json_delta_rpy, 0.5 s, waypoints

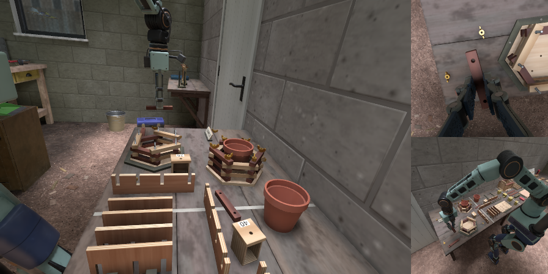R 328 529 144, 1 1 -100, 14 -99 -1, 16. Base. Camera 379 -252 334, 16 91 -38, 99 -14 8

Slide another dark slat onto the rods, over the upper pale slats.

{"arm": {"position": {"x": -28.8, "y": -96.3, "z": -6.8}, "rotation": {"roll": -0.6, "pitch": 0.5, "yaw": 19.9}, "grip": 0.06}, "base": {"forward": -0.1, "left": 0.1, "turn_left": 0.0}}
